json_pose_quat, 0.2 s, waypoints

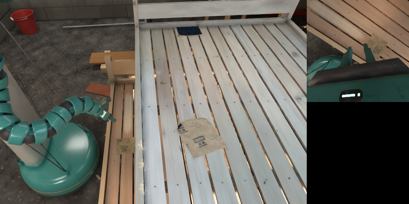R 452 -43 154, 42 24 -87, 70 -70 14, 34. Camera 661 -841 1144, 3 68 -73, 100 -6 -1
{"arm": {"position": [0.452, -0.043, 0.154], "rotation": [0.027, -0.888, -0.385, -0.250], "gripper": 0.034}}

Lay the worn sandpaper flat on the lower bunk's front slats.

{"done": true}
